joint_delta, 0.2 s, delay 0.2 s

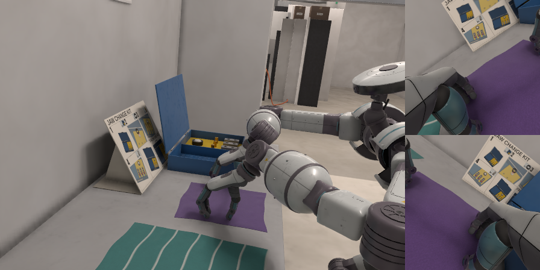R joints 119 30 -85 121 48 -94 87, 673 40 21, 1 -1 -100, 100 1 1, 50, tips 21 23 153, 34 93 154, 9 93 154. L joints 113 71 -78 128 55 -72 61, 673 284 24, 1 -1 -100, -100 0 -1, 50, tips 21 -23 153, 34 -93 154, 9 -93 155. Torso joints 293. Base. Camera 580 1383 598, 15 -95 -27, -98 -17 8

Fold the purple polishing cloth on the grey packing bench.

R493502497498494509496499t500500500i500500500m500499500 L493500498498492506502501t500500500 B500500500
